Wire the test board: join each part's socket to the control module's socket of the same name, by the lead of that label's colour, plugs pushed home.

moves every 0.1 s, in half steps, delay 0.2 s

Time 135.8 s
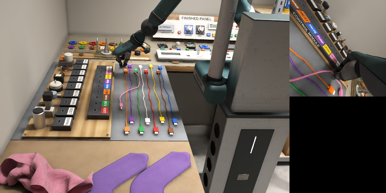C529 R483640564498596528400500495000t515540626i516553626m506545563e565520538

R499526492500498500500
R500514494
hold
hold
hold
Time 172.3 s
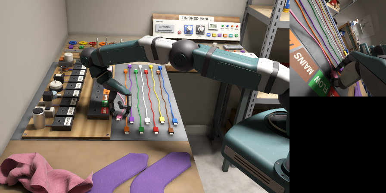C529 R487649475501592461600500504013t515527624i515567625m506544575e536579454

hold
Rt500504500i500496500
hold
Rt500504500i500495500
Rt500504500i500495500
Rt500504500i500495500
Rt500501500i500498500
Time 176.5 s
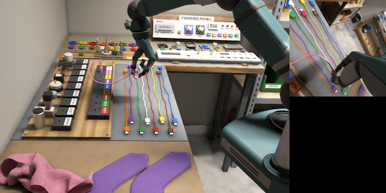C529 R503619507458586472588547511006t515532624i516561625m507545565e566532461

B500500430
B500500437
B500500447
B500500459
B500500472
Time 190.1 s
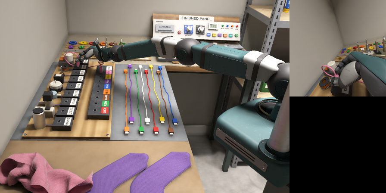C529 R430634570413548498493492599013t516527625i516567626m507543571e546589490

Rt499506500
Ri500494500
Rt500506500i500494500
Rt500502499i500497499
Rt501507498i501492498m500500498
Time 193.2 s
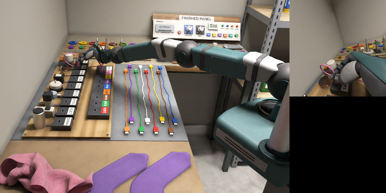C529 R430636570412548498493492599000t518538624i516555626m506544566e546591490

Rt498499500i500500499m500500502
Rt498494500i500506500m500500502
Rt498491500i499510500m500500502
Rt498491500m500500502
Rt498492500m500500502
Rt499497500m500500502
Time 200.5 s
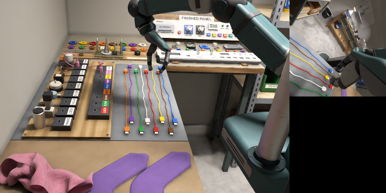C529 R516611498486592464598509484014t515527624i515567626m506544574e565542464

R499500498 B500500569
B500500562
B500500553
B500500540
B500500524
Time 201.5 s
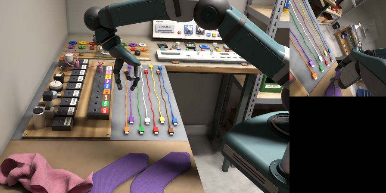C529 R492611461498592461598509515014t515527624i515567626m506544574e548542442

R511550517498504494500
R520600537496508489500
R524622547493510488500
R521612541496510489500
R515568522497506492500
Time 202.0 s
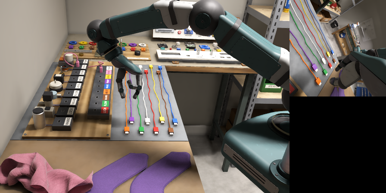C529 R496628467501591458599503510014t515527624i515567626m506544574e545551448

R507524506
hold
hold
hold
hold
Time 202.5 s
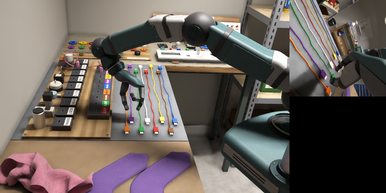C529 R498637470503590457600500507014t515527624i515567626m506544574e543557451

R499510503
R498522507
R499534509498500501500
R499538509
R500534504
R499526503
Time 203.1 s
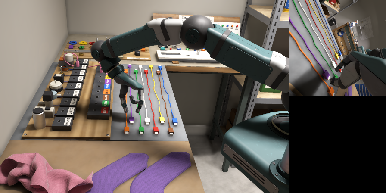C529 R498642471503590456600500507014t515527624i515567626m506544574e542562452

R500520500
R501514502
R500512500
R500510500
hold
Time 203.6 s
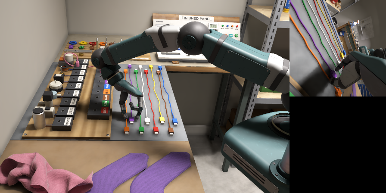C529 R497648472503590456600500507014t515527624i515567626m506544574e541565453

Rt500499500
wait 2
Rt500504500i500494500
hold
Rt500504500i500494500
Rt501505500i501494500
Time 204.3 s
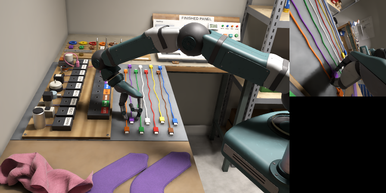C529 R497649472502590456600500507012t515527624i515565626m506544574e541565453

Ri501494500
Rt501506500i501493500
Rt501507498i501492497
Rt501514496i502485495m500500497
Rt502519494i503481493
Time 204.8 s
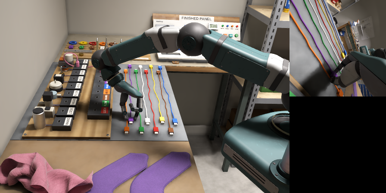C529 R497649472503590456600500507007t515530625i516559627m506544574e541565453

Rm500500497
Rm500500497
Rm500500497
Rm500500497
hold
Rm500500497
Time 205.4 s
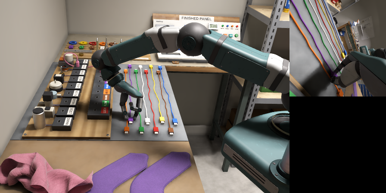C529 R497649472502590456600500507006t514530625i516557626m506544567e541565453

R500500500t502517495i503485494m500500498
R500498500t501509497i501495497m500500502
R498498501t501500499i500506499m500499505
Rt501496500i499509500m500500503
Rt501495500i499509499m500500502
Ri499506500m500500502
R502494499t500498500i499502500
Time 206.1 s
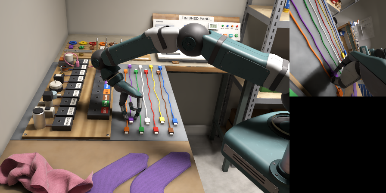C529 R497649472503590456600500507009t515529624i516563625m506544570e541566453

R501482497m500500502
R500468496i500499500m500500502
R501458491t500501500
R502462493500498500500m500500502
R500480496
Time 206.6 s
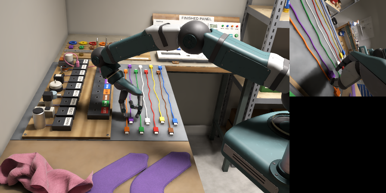C529 R497645472503590456600500507015t515526624i515568625m507544572e542563452

hold
hold
hold
R500518506500502500500
R500536511
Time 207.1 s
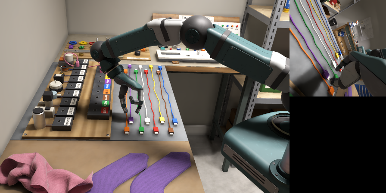C529 R497640470503590456600500508014t515527624i515568625m507544574e542559451

R499536509500502500500
R499528503
R500520500
R500518500
hold
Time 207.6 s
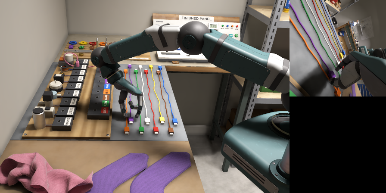C529 R497647472503590456600500506014t515527624i515568625m507544574e541565453

R500502500
hold
Rt500499500i500499500
Rt500504500i500495500
hold
Rt500504500i500494500
Rt500504500i501494500
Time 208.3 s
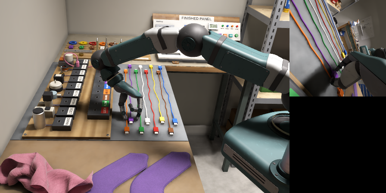C529 R497649472503590456600500506013t515527624i515567626m507544574e541566453

Rt500504500i501493500
Rt500504500i501492499
Rt500501500i501495499
Rt501507498i502489497m500500499
Rt501513496i503484495m500500497
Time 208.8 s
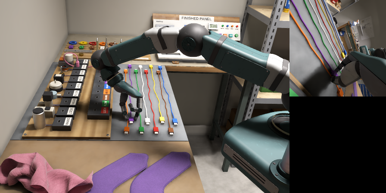C529 R497649472503590456600500506006t515532625i515562627m507544574e541566453

Rt501516495i503481494
Rm500500497
Rm500500497
Rm500500497
Rm500500497
hold
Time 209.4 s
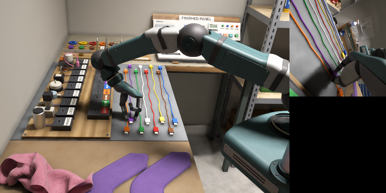C529 R497649472503590456600500506004t515533624i515560626m507544570e541566453

Rm500500497
R500498500
R500490500m500500497
R500478500t502514496i503484494m500500497
R501464502501500502500t501510497i502489496
R501450504502498510500t501508498i502490497m500501499
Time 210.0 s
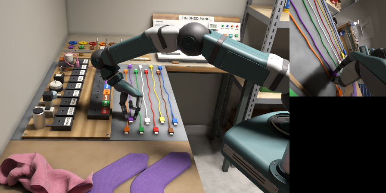C529 R497648472503590456600500506005t515532624i515560626m507544565e541565453

R502438506501494521500
R505436509503488531500i501490497m500500501
R505444513506486538500
R505448513509484541500
R504450511509482541500t501510498i502489497
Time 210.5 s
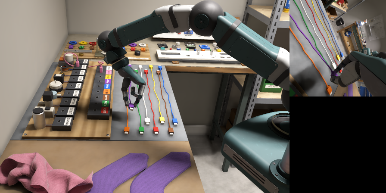C529 R497634474489590458598518512006t515532625i516560626m507545564e547549451

R503458509511484534500t501511497i502488496
R501468508510488526500t501510498i502489497m500501499
R500482504506492515500t500509498i501490497
hold
Rm500500501
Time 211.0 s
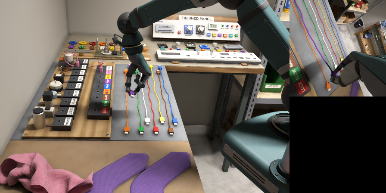C529 R497622477466586462584546528006t515531625i516560626m507545563e563527445

Rt501509497
hold
hold
B500500492
B500500477
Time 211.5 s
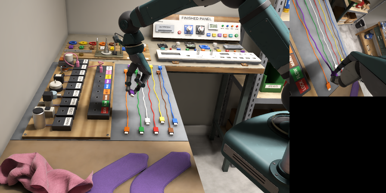C529 R497622477466586462584546528006t515531625i515560626m507545564e563527445

R501500504 B500500460
B500500447
R503500503 B500500437
B500500431
R503498501 B500500429
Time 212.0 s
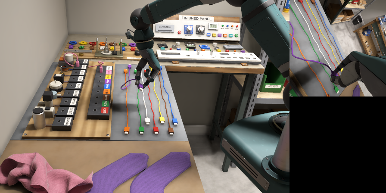C529 R510623495461586468588546515006t515531624i515560626m507545564e570527454

B500500432
B500500439
B500500450
B500500463
R497500499 B500500479
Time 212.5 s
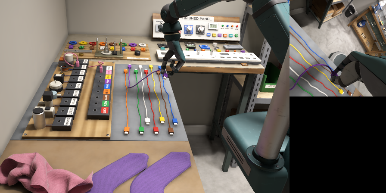C529 R535622519454586478589546494006t515531624i515560626m507545564e584527465

B503500494
R497500497 B511500501
B518500502
B517500501
hold
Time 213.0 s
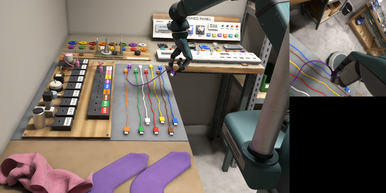C529 R539622526453586480588546491006t515531624i515560626m507545564e586527470

hold
hold
hold
hold
hold
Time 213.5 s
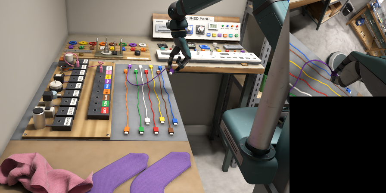C529 R538622528453586480588546491006t515531624i515560626m507545564e585527472

R487498500507494506500
R471496502514484514500
R452494503523476521500
R442492504529470526500
R436490506531468527500i502489497
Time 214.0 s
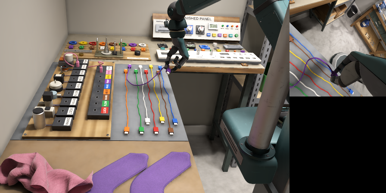C529 R532622528448583482584554505006t515531624i515560626m507545564e585525469

R434492507534468528500t501511497i502488496m500500499
R434492505536468527500t501513497i502486496
R434492505538466527500t501514496i502485495
R434494507537468525500t501516495i503484494
R434496507539470524500t501517495i503483494
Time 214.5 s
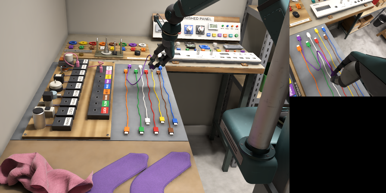C529 R516619530434574488564564542006t515531625i515559626m507545563e585521463

R436500506541470523500
R437506504541472523500t502517495
R440512505542474523500
R440514505544474522500
R443514506546476521500
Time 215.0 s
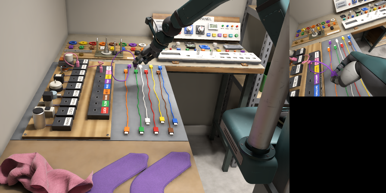C529 R497619532421561493531550581005t514532625i516559626m507545563e582522461

R443518506546478521500
R442518504546480521500
R444516504546482521500
R452514503540486517500
R463512503533490514500
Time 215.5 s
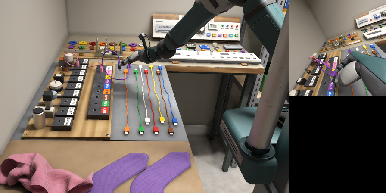C529 R481623534412547499506514599005t514532625i516559626m507545563e572532466

R480506503518494508500t502514496i502485495
Rt502513496i502486495m500500499
R500500500501500502500t502509498i501491497
Rm499500500
hold
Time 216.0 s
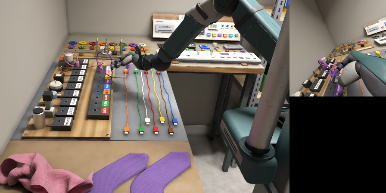C529 R475624534409542501501499600006t514532625i516559626m507545563e568538468

Rm500500501
R500502500
R492512501
R481526501501498502500
R470540498
R463546499501496502500
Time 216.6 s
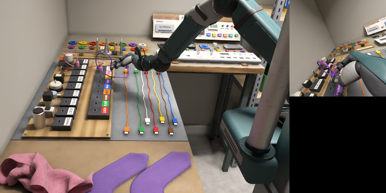C529 R474626534409542501500499600006t515531625i515559626m507545563e566541469

R465536498
R471522498499498503500
R476510498499498503500
R480504499
R485502499
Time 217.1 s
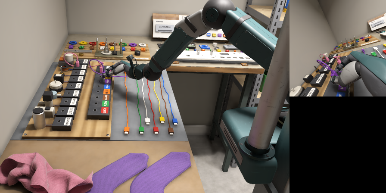C529 R465635534408540498498499600006t515531625i515559626m507545563e560550471

R487500500
R494502500500500500500
hold
hold
hold
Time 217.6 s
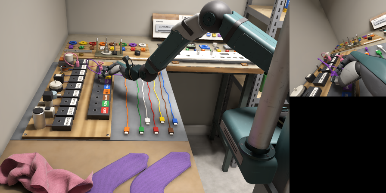C529 R462635534408540497497500600006t515531625i515559626m507545563e559552471

R500502500499500498500
R499504498
R501504497
R502504499
R500504500
R500504500
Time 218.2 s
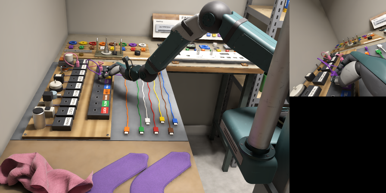C529 R462637533409540497496500600006t515531625i515559626m507545563e559552471

R500504500
R500504500
hold
R500504500t500510497i502490497
Rt500512497i502488497
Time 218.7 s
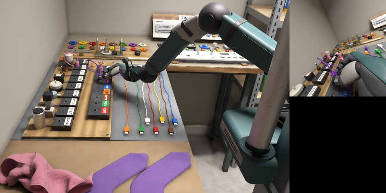C529 R462637534408540497496500600006t515531625i516559626m507545563e559553471

Rt500513496i502487496
Rt500514496i502485495
Rt501516495i503484494m500500499
Rt501518494i503481493
R500504500t501520493i503481492
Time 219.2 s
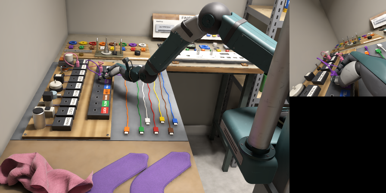C529 R462637534408540497496500600006t515532625i516559626m507545563e558553471

R500506500
R500508500t501519494
R499508498
R499510498499500498500
R500510500
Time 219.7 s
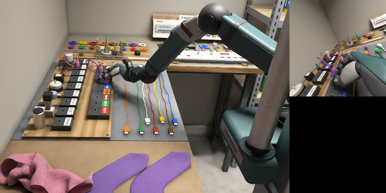C529 R462638534408540497496500600005t516532625i516559626m507545563e558554471

R500512500
R499510498
R499510498
hold
hold
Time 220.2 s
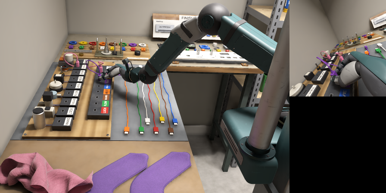C529 R462638533408540497496500600005t516532625i516559626m507545563e558554471

R500504500t500510497i502490497
R502498499t500501500i500499500
Rt500498500i499502500
R500498500t500496500i499504500
Rt500493499i499508499m500500502
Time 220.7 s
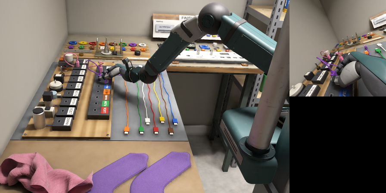C529 R462638533409541497496500600008t516530625i516561626m507545563e558553471

Rm500497504
R497490499t499499500i500504500m500500505
R497482499i501500500m500498505
R497478499i500499500m499500507
R497480499
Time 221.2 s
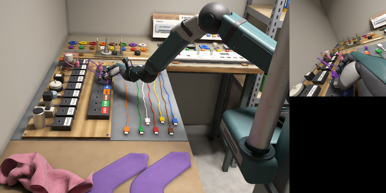C529 R462636533409541496496500600015t515525625i515568626m507544568e559552471

R497488499
R500494500502500499500m500501502
R500498500
R500500500500500500500
Rt500506500i500494500
